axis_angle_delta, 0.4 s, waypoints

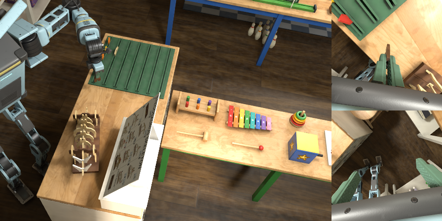R 433 -345 374, 0 0 -100, 0 -100 0, 110. L 252 464 166, -1 0 -100, 93 -38 -1, 5. Base. Camera 1212 -321 1567, -31 50 -81, 77 64 9

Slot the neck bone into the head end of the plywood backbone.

right position: 0.0 0.0 -0.1; rotation: 0.53 0.85 0.01 0.1
left position: 7.6 -14.4 2.4; rotation: -0.01 0.00 -1.00 19.4; gripper: 0.0
base: 0.0 0.0 0.0
